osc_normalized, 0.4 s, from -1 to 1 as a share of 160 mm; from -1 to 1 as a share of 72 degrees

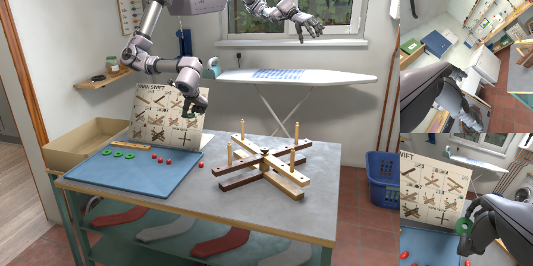R 228 -339 209, -34 -8 -94, -10 99 -5, 22, tips 16 21 109, 23 72 110, 5 44 67, -12 41 59, -27 39 54. L 419 318 436, 42 2 -91, -80 47 -36, 96, tips 15 12 123, 26 -105 124, 5 -106 125, -16 -106 122, -40 -102 103. Base. Camera 1141 -1213 691, -64 65 -41, 73 68 -7

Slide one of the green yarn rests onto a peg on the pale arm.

[0.377, 0.284, 0.003, 0.004, 0.003, -0.223, 0.85, 0.000, 0.000, 0.000, 0.000, 0.000, 0.000, 0.000, 0.000, 0.000, 0.000, 0.000, 0.000, 0.000, -0.004, 0.011, 0.000, 0.000, 0.000, 0.000, 0.000, 0.000, -1.00, 0.000, 0.000, 0.000, 0.000, 0.000, 0.000, 0.000, 0.000, 0.000, 0.000, 0.000, 0.000, 0.000, 0.000, 0.000, 0.000, 0.000, 0.000]
